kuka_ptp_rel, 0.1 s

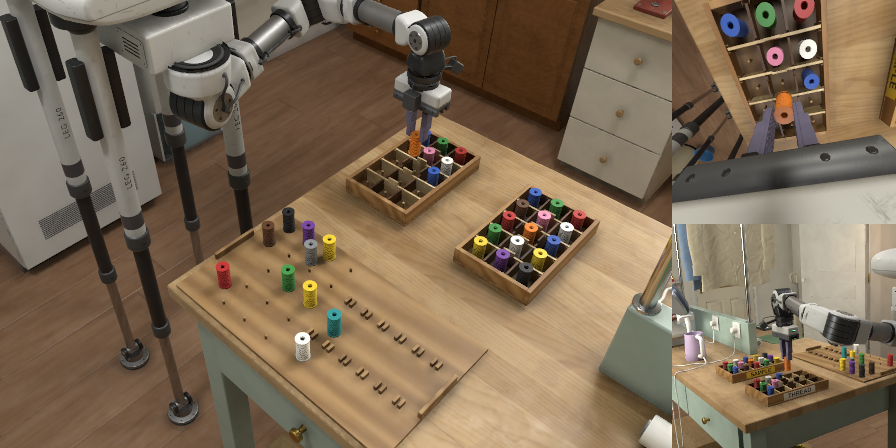R joints -101 102 77 110 73 98 78, 558 313 1040, -1 -1 -100, 100 2 -1, 24. Torso joints 642. Base. Camera 1236 -663 1874, -50 53 -69, 73 69 1

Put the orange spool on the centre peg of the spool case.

PTP_REL {A1 -0.07, A2 -0.37, A3 0.54, A4 0.08, A5 0.65, A6 -0.36, A7 0.46}
GRIP(0.5)
